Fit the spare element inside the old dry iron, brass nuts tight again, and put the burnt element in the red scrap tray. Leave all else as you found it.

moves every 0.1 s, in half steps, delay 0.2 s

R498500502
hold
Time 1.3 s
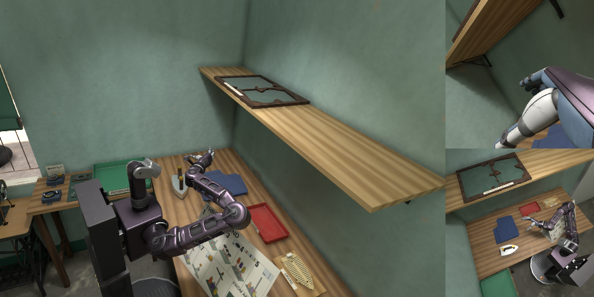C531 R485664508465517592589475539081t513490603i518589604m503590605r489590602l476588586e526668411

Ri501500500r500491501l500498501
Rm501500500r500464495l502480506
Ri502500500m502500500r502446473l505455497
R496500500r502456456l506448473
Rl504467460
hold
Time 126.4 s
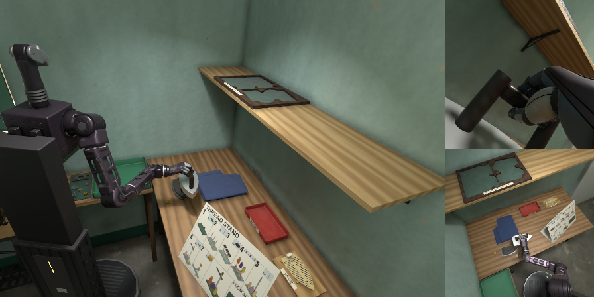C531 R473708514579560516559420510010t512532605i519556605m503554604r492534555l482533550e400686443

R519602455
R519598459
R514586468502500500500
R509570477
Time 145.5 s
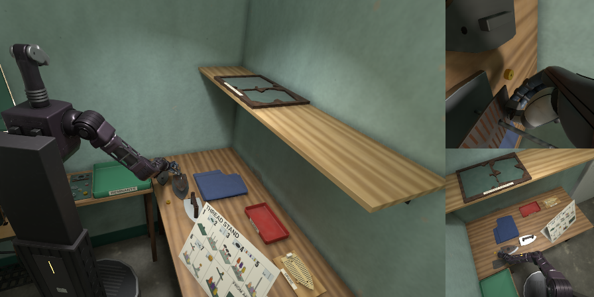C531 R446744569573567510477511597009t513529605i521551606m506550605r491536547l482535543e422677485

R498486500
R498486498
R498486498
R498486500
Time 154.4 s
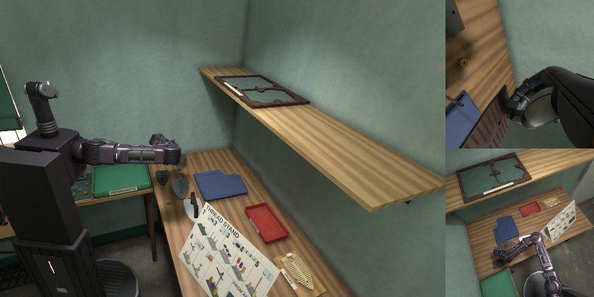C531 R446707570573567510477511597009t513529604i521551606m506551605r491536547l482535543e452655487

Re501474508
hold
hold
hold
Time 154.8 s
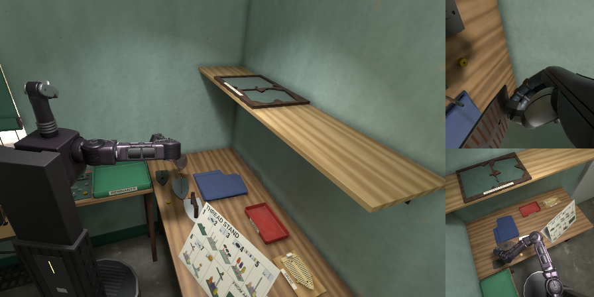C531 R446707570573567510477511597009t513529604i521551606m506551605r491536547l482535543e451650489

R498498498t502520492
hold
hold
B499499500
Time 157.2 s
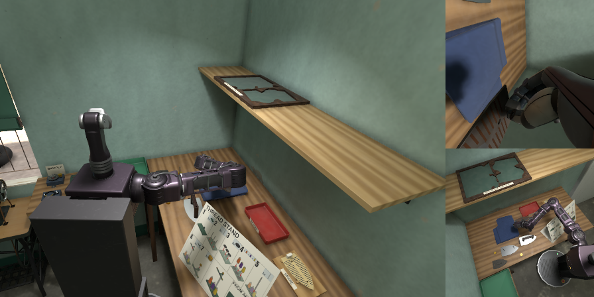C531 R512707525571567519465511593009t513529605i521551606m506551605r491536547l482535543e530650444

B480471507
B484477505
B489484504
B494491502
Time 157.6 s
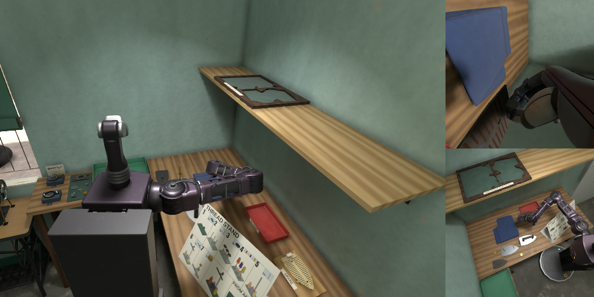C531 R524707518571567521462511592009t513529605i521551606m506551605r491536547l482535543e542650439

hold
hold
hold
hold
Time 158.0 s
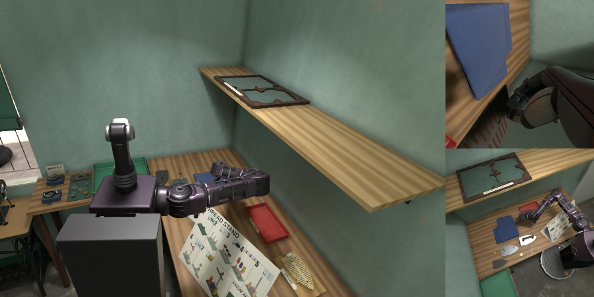C531 R527706516571567521462511592009t513529605i521551606m506551605r491536547l482535543e545650438

hold
hold
hold
hold
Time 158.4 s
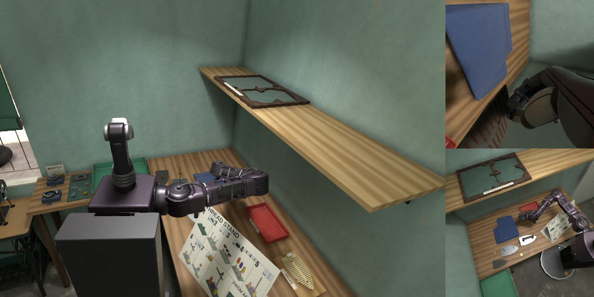C531 R527707517571567521462511592009t513529605i521551606m506551605r491536547l482535543e545650438

R509510495
R525522491
R547538486502500502500
R560550483
R572560479502500502500t500520492
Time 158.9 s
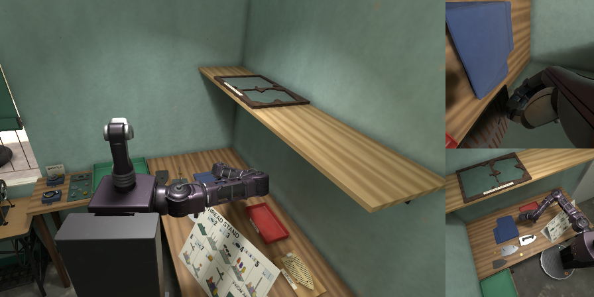C531 R530710516571567521462511592009t513529605i521551606m506551605r491536547l482535543e546651435

R576564479502500502500
R578566479502500502500
R578566477502498502500
R580566476502500502500
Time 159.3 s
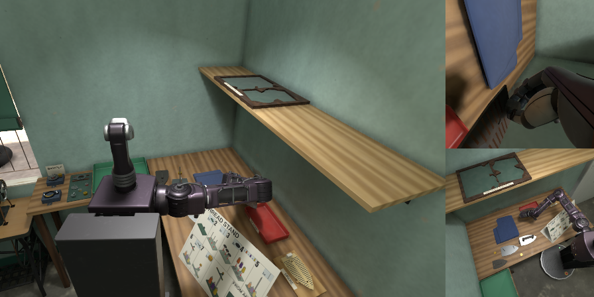C531 R545722512570568523462509592009t513529605i521551606m506551605r491536547l482535543e548654429

R578564479502500502500
R572560481502500502500
R566556482502500502500
R550544484
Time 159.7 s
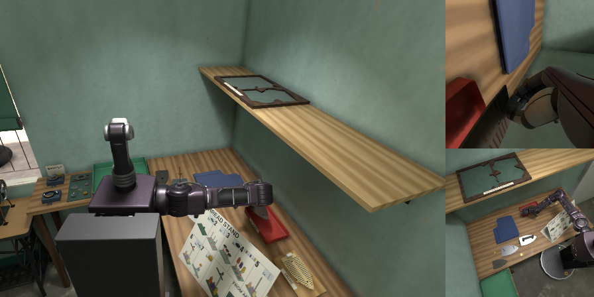C531 R561735508569569524461506592009t513529605i521551606m506551605r491536547l482535543e547657429

R533530488500500502500
R515512494
hold
R498498500
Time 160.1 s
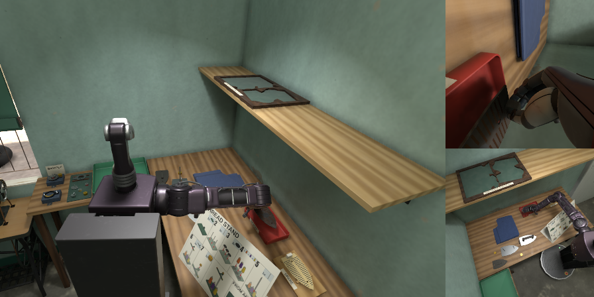C531 R570743506568569525461505592009t513529605i521551606m506551605r491536547l482535543e547660430

hold
hold
R498512498502502500500
R496528498
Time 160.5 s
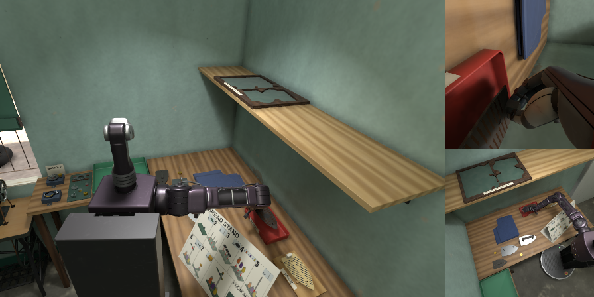C531 R571744506568570525461505592009t513529605i521551606m506551605r491536547l482535543e547660430

R496544498502502500500e485528526
R498546498
R498540498
R498530498
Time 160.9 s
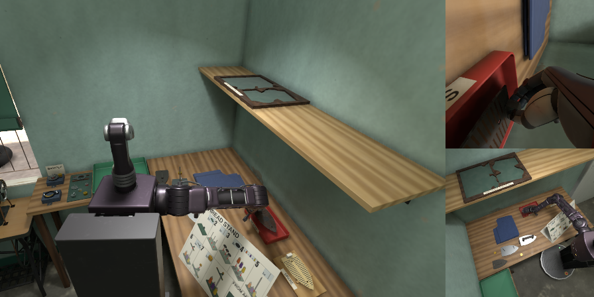C531 R570751506568569525462504593009t513529604i521551606m506551605r491536547l482535543e544665434

R498520498
R498514498
hold
hold
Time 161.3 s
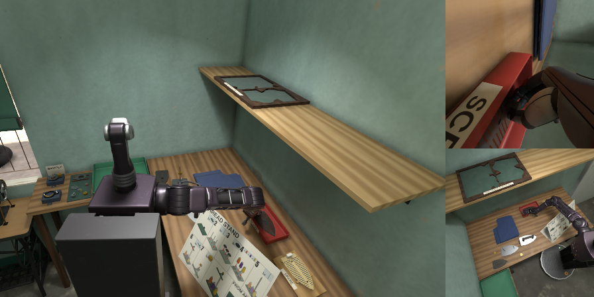C531 R570756505568569525462504593009t513529604i521551606m506551605r491536547l482535543e543669435

R498500498500500500500
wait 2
Rt501510496i499494498m499496498
Rt501500500i500499500m500499500
Rt500498500i500502500m500502500
Rt500496500i500505500m501504500
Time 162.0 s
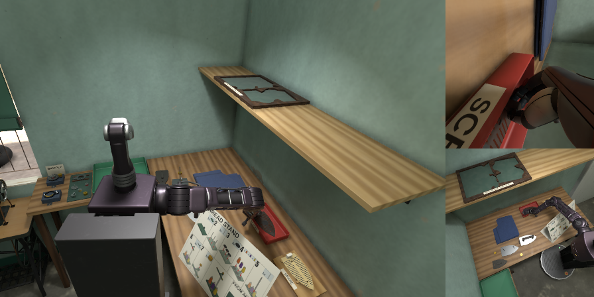C531 R570757505568569525462503593010t513528604i521551606m505551605r491536547l482535543e542669436

Rt500494500i500507500m500507500r500500501l500500501
Ri499505500r500500503l500500503
R498498500t500497500m500502500r500499504l500499503
Ri500500499r501497504l501498505
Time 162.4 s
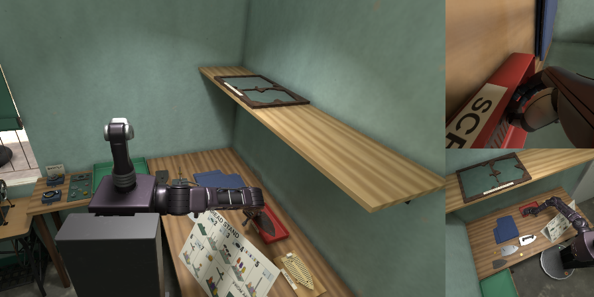C531 R570757505568569525462504593022t513523605i520557606m506557605r491536548l481535544e542670436

R498494500m500499500r500498505l501498503
R496486502i500499500r500499504l501499502
R498470498l500500501
R501450492l500500501
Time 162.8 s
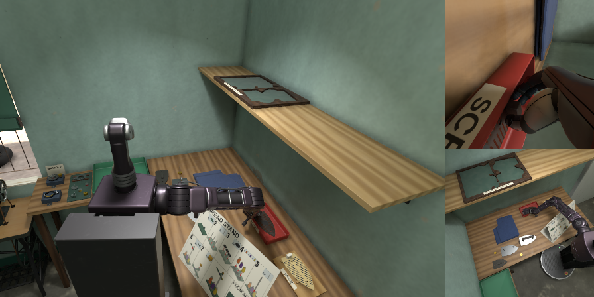C531 R570756506568569525462504593023t513522605i520557605m506557605r491534554l482533548e542669435

R510444469r500500501l500500501
R524456433502498502500
R535472403
R541484388500496502500
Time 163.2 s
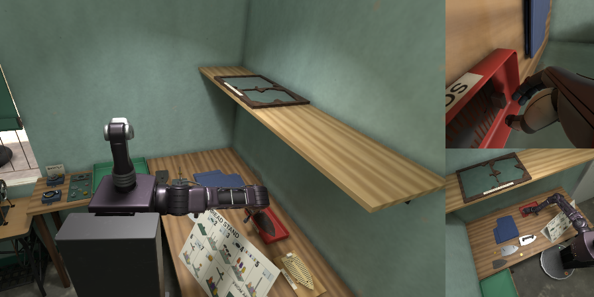C531 R573747499568569525462503592022t513522605i520556606m506557605r491534555l482533549e547661427

R541488388500496502500
R541490386
R539490387502498502500
R541490386502498502500
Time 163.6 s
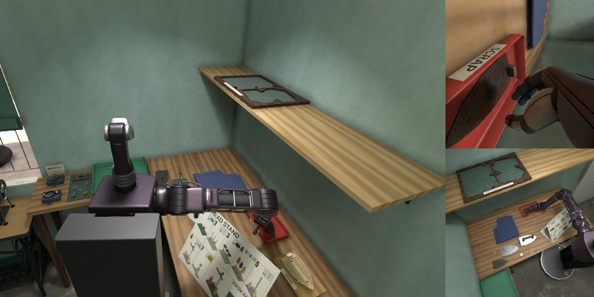C531 R581745477566570527460502592022t513522605i520556606m506557605r491534555l482533549e551653415

R541492388500496502500
R541492388
R540496393500498502500
R540502395502498500500
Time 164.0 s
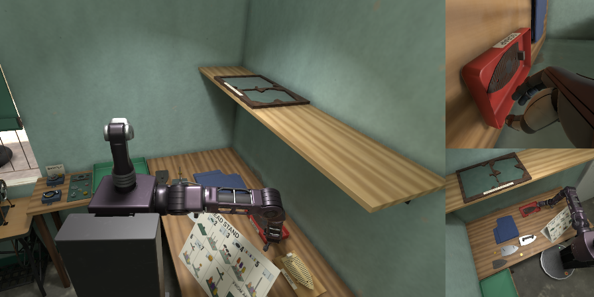C531 R589743458565570529458501591022t513522605i520556606m506557605r491534555l482533550e551649410

R532508412500498500500
R523508437500498500500
R514506462
R504502483500500500500
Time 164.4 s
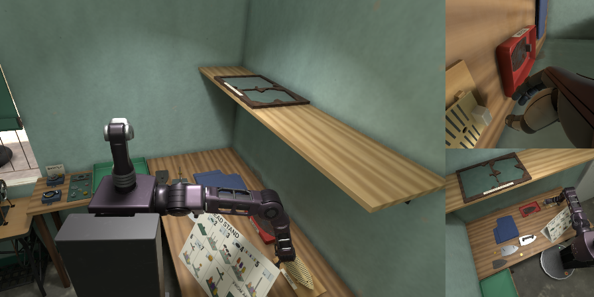C531 R597744437564571531457500590022t513522605i520556606m506557605r491534555l482533550e551652410

hold
hold
hold
hold
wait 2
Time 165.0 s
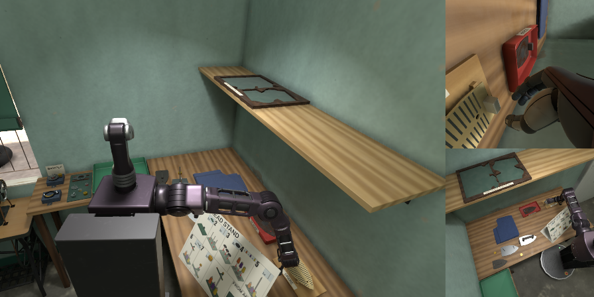C531 R597744435564571531457500590022t513522605i520556606m506557605r491534555l482533550e551653410

R496500502
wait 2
R496514500
R496528500
R496534500
R496528500
R496526500e494532503
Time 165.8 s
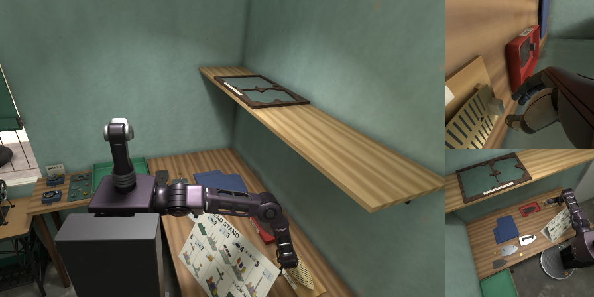C531 R597748435564571531457500590022t513522605i520556606m506557605r491534555l482533550e550658413

R498522500
hold
R498504502
hold
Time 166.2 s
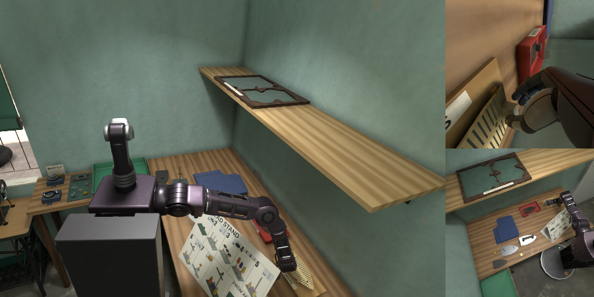C531 R597753435564571531457500590022t513522605i520556606m506557605r491534555l482533550e550664413

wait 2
Rt500505500i500494500m500495500
hold
Rt500505500i500494500m500494500
Rt500505500i500493500m500494500
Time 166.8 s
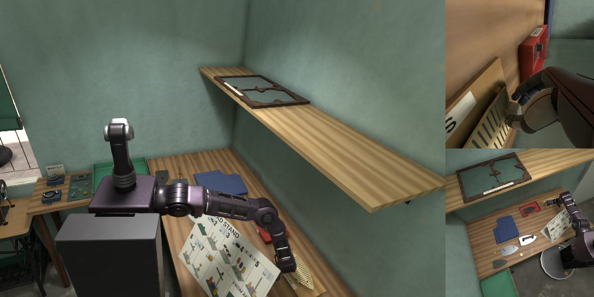C531 R597754435564571531457500590018t513524605i520554606m506554606r491534555l482533550e549664413

Rt500501500i500493500m500494500
Rt500502499i500497499m500499499
Rt501511497i499496498m499497498r500500499
Rt502520493i498494496m499495496r500500497l501500498
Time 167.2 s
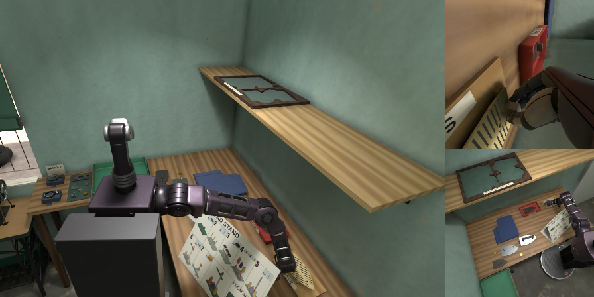C531 R597754435564571531457500590011t512525605i521548607m506549606r491534555l482533550e550664413

Rt503523491i498490496m499492496
Rt502521492
Ri498488496m500491496r500500498l501500498
Rr500500498
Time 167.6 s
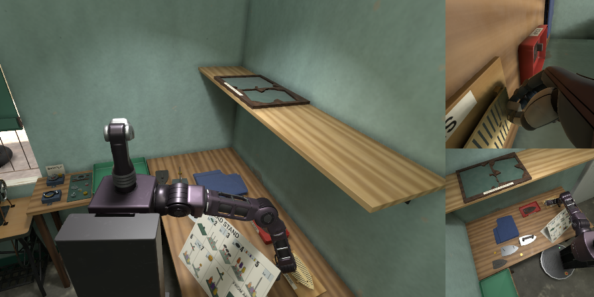C531 R597754435564571531457500590009t513528604i521549606m505549605r492534553l482533548e549664413

Rr500500498l500500498
hold
Rr500500498l500500498
R498496500
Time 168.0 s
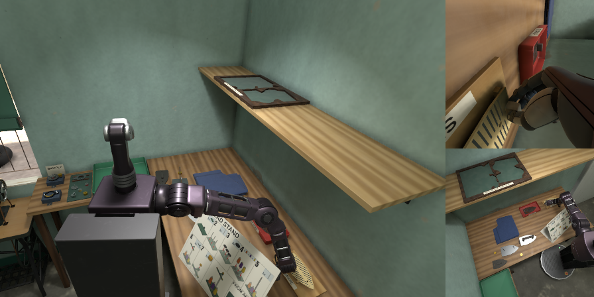C531 R597754435564571531457500590009t513528604i521549606m506549605r492533551l482533546e549664413

R498482500
R498466500r500501498l500501499
R498452500
R496448502
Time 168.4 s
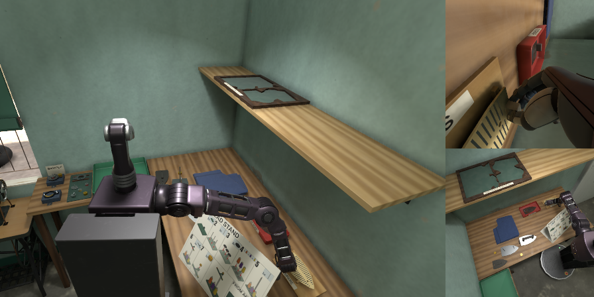C531 R597751435564571531457500590009t513527604i521549606m506549605r492534549l482533544e550660412

R495444509
R492442517
R486434532500500500500
R477428543
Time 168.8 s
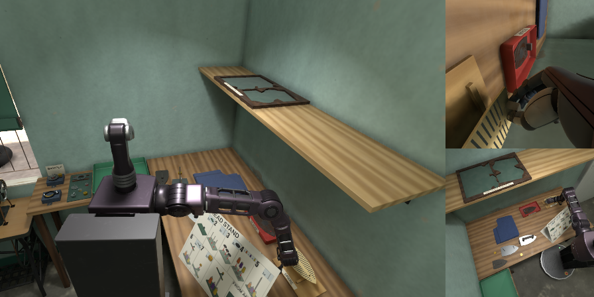C531 R597740436564571531457500590009t513527604i521549606m506549605r492534548l482534543e551648409

R466432556
R458446567
R447466579
R438482588
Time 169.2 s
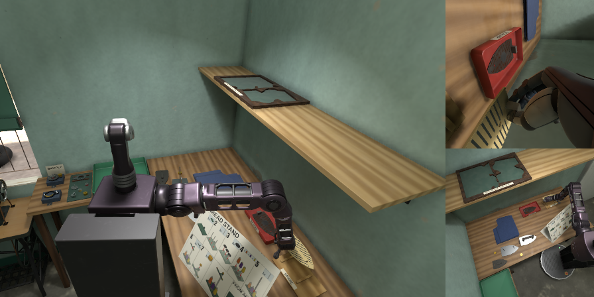C531 R591728447564571530457500590009t513527604i521549606m506549605r492534548l482534543e550634404

R430490593
R430494593
R428496593
R428496593
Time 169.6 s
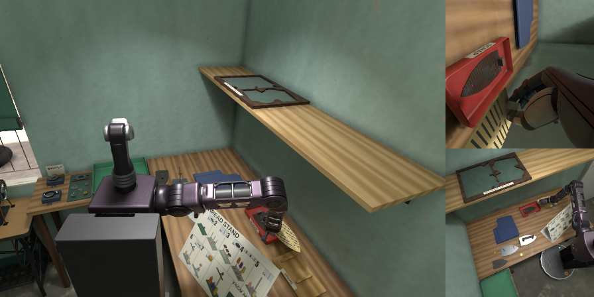C531 R579725464564571530457500590009t513527604i521549606m506549605r492534548l482534543e550632405

R428496591
R430496591
R430496591
R430496591t503521492i496488495m499492497r500501499l500501499
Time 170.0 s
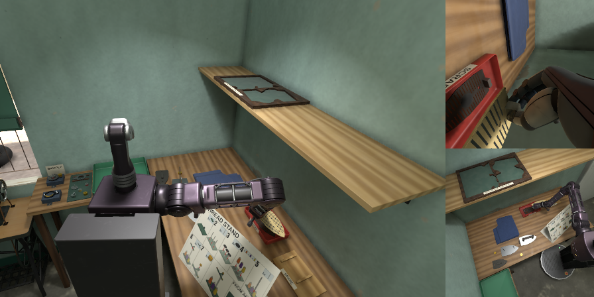C531 R565725482564571531457500590009t513527604i521549606m506549605r492534548l482534543e550637410

R433496584
R439496578
R451496562
R465496542
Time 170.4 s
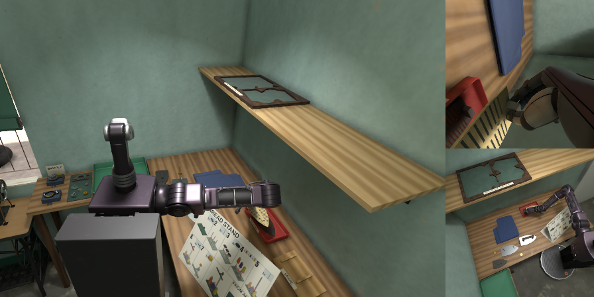C531 R552724499564571530457500590009t515527605i519549606m505548605r492535547l482535543e551649417

R482496520t499521492i499487495m500495498r499501500
hold
hold
hold
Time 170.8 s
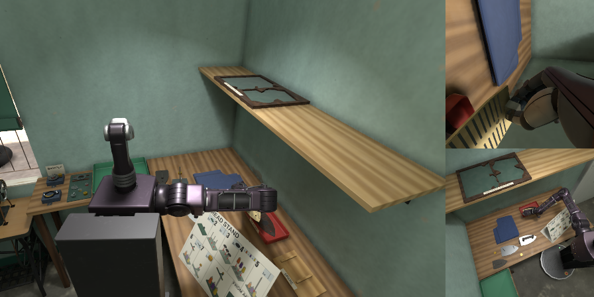C531 R548724505564571531457500590009t514527605i519549606m506548605r491536547l482535543e550654419

hold
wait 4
R498496498
R498486498e500486500
R498470498t499521492i498488495m499494497e500470500
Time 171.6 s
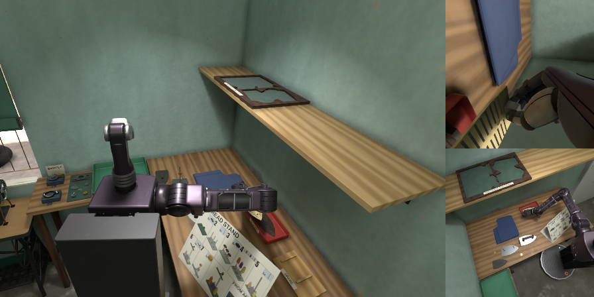C531 R548724505564571531457500590009t514527605i520549606m506548605r491536547l482535543e550654419

R498456500e500458500
R498446500e500450498
R498442500e500446498
R498444498e500446498
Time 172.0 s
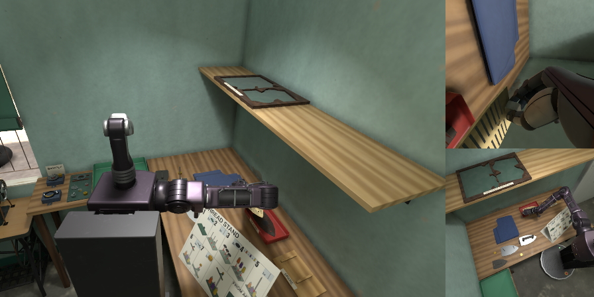C531 R548718505564571531457500590009t513527605i520549606m506549605r491536547l482535543e550646419

R498450498e500452500
R498454500e500456500
R498456500e500458500
R498456500e500458500
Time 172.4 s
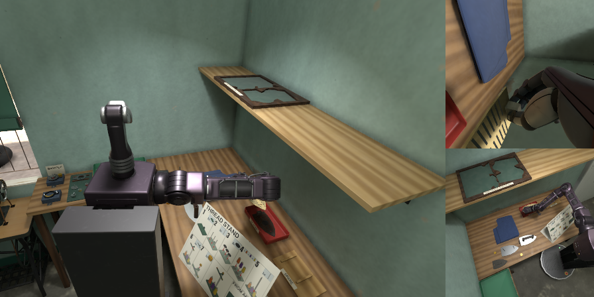C531 R548707505564571531457500590009t512527604i520549606m505549605r491536547l482535543e550636419

R496458498e500458500
R496456498e500456500
R496456500e500456500
R498462500e498462502
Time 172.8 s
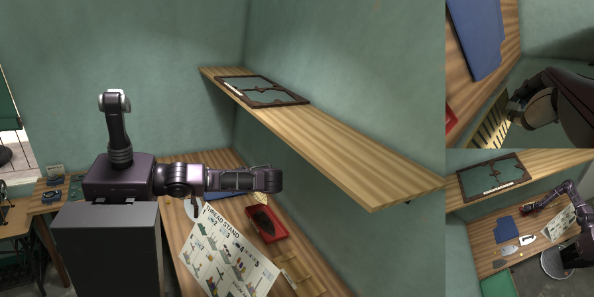C531 R548698505564571531457500590009t512527604i520549606m505549605r491536547l482535543e550628419

R498474500e498472502
hold
hold
hold
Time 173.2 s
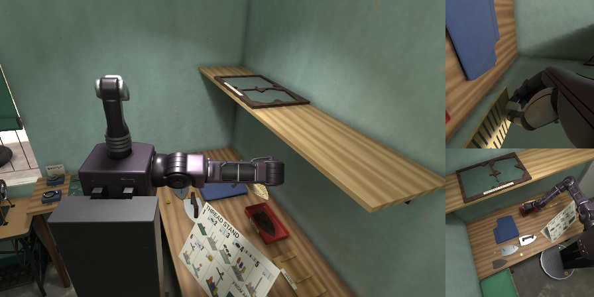C531 R548692505564571531457500590009t512527604i520549606m505549605r491536547l482535543e550623419

hold
hold
B501501500
B504505500
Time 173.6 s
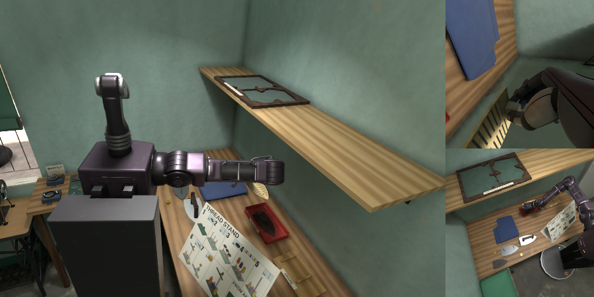C531 R548692505564571531457500590009t512527604i520549606m506549605r491536547l482535543e550622419

B508511499
B513518498
B518525498
B522532498
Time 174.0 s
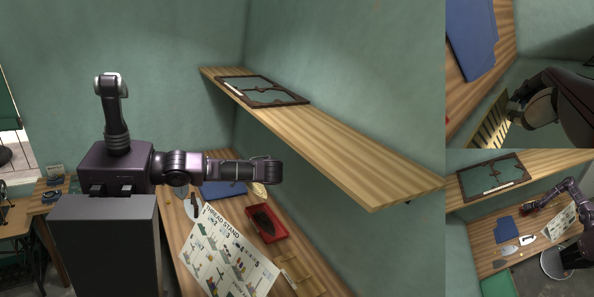C531 R544692507564571531457499590009t512527604i520549606m505549605r491536547l482535543e546622422

B526537498
B529542497
B533546496
B536550496
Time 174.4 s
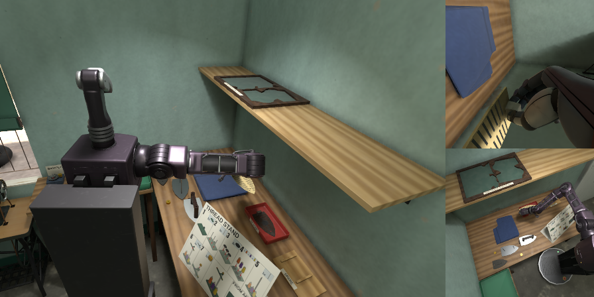C531 R528692516564571530458500591009t512527604i520549606m506549605r491536547l482535543e530622430

B538553496
B539555496
B541558496
B542559496
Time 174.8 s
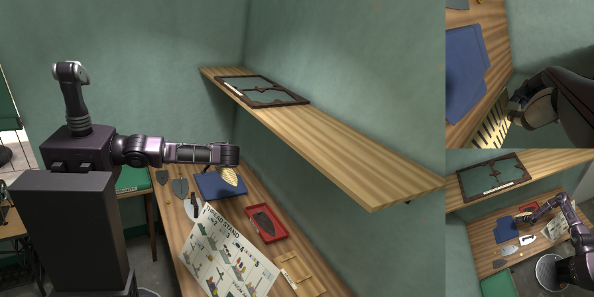C531 R506692529564571529459500591009t512527604i520549606m506549605r491536547l482535543e506622443

B541558496
B541558496
B540556496
B538553496
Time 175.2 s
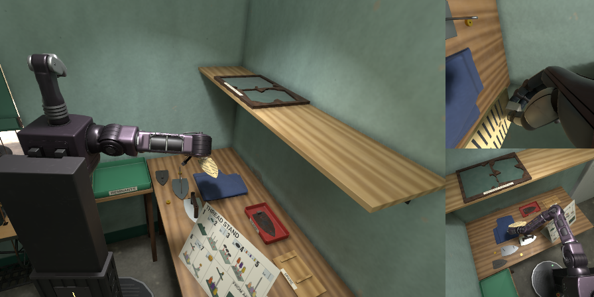C531 R481692544565571529460500592009t512527604i520549606m506549605r491536547l482535543e480622458

B535549496
B533546497
B530542497
B526537497
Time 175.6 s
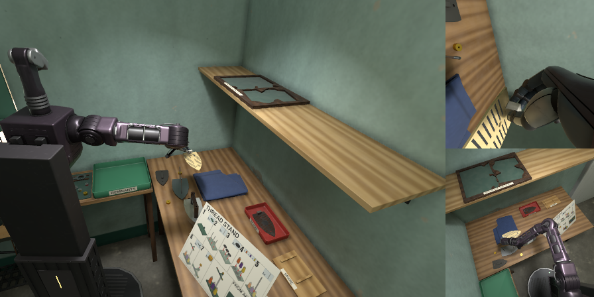C531 R459692557565571528461500592009t512527604i520549606m505549605r491536547l482535543e458622471

B522531498
B518525498
B514519498
B509512499
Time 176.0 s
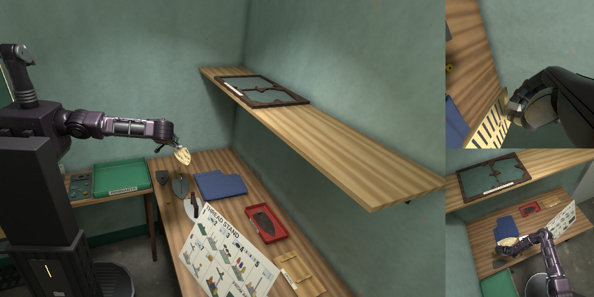C531 R446692566565571527462500592009t512527604i520549606m506549605r491536547l482535543e443622480

B504506500
hold
hold
hold
